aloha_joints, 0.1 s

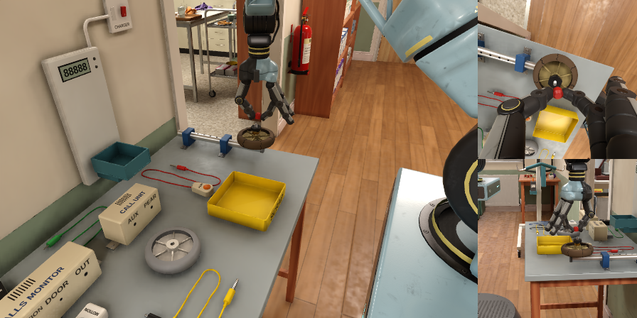R joints 19 44 -31 98 29 47 97, 583 -457 162, 0 0 -100, -94 -34 0, 12, tips 0 -18 174, 30 101 174, 0 17 178, -30 101 174. Torso joints 512. Camera 194 363 563, 42 -74 -53, -88 -48 -2
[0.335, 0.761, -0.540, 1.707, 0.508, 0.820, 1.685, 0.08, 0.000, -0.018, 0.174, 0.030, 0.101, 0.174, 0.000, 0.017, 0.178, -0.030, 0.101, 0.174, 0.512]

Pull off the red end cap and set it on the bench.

[0.310, 0.712, -0.574, 1.798, 0.525, 0.791, 1.745, 0.00, 0.000, -0.004, 0.169, 0.030, 0.108, 0.170, 0.000, -0.012, 0.163, -0.030, 0.108, 0.170, 0.512]
